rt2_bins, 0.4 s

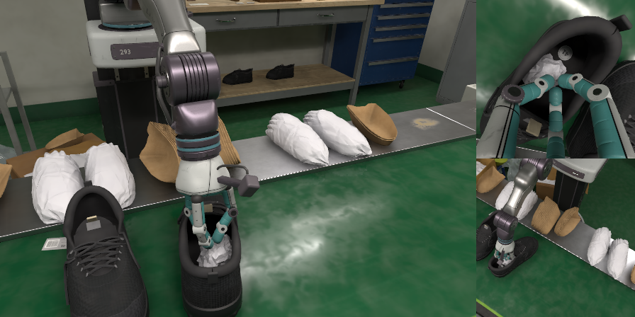R 621 19 863, 26 1 -97, -6 -100 -2, 6, tips 0 -9 123, 9 5 123, -9 5 122. Camera 1000 -94 1230, -80 33 -51, 37 93 1

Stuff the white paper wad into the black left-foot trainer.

0 128 129 141 128 128 128 244 128 125 130 129 128 130 127 129 129
